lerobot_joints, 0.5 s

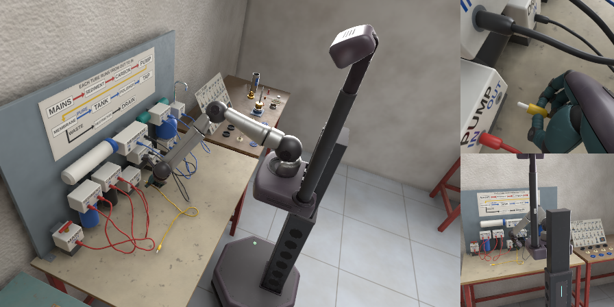R joints 2 81 40 75 82 -57 5, 665 151 51, 50 29 -82, 0 -94 -34, 0, tips 17 38 104, 18 59 107, 7 46 62, -10 44 56, -22 42 51. Torso joints 779. Base. Camera 44 1063 1161, 19 -76 -62, -93 -35 14
{"j1.pos": 2.4, "j2.pos": 80.6, "j3.pos": 40.4, "j4.pos": 74.5, "j5.pos": 81.6, "j6.pos": -57.1, "j7.pos": 4.7, "grip.pos": 0, "thumb_x.pos": 17.1, "thumb_y.pos": 37.8, "thumb_z.pos": 104.3, "index_x.pos": 18.3, "index_y.pos": 58.8, "index_z.pos": 107.0, "middle_x.pos": 6.6, "middle_y.pos": 45.6, "middle_z.pos": 62.3, "ring_x.pos": -9.9, "ring_y.pos": 43.6, "ring_z.pos": 55.5, "little_x.pos": -22.3, "little_y.pos": 42.1, "little_z.pos": 50.5, "t1.pos": 779.3, "forward.pos": 0.0, "left.pos": 0.0, "turn_left.pos": 0.0}

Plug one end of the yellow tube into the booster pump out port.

{"j1.pos": 2.3, "j2.pos": 81.1, "j3.pos": 40.3, "j4.pos": 73.6, "j5.pos": 81.6, "j6.pos": -56.9, "j7.pos": 4.3, "grip.pos": 0, "thumb_x.pos": 20.1, "thumb_y.pos": 51.4, "thumb_z.pos": 96.6, "index_x.pos": 22.6, "index_y.pos": 39.6, "index_z.pos": 95.6, "middle_x.pos": 6.6, "middle_y.pos": 46.1, "middle_z.pos": 60.8, "ring_x.pos": -10.4, "ring_y.pos": 44.1, "ring_z.pos": 54.0, "little_x.pos": -22.3, "little_y.pos": 42.6, "little_z.pos": 49.0, "t1.pos": 779.3, "forward.pos": 0.0, "left.pos": 0.0, "turn_left.pos": 0.0}
